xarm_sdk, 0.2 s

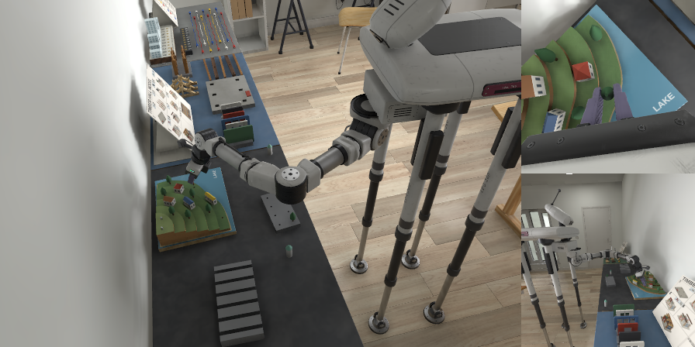R 871 -90 81, 40 -16 -90, -38 -92 0, 18. Base. Camera 637 1021 1084, -2 -74 -68, -99 10 -8
arm.set_servo_cartesian([870.7, -89.9, 80.8, -179.9, -25.6, -22.7])
arm.set_gripper_position(141)
base.move(0.0, 0.0, 0.0)

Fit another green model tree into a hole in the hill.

arm.set_servo_cartesian([871.5, -90.6, 70.8, -180.0, -25.3, -22.6])
arm.set_gripper_position(6)
base.move(-0.1, 0.0, 0.0)
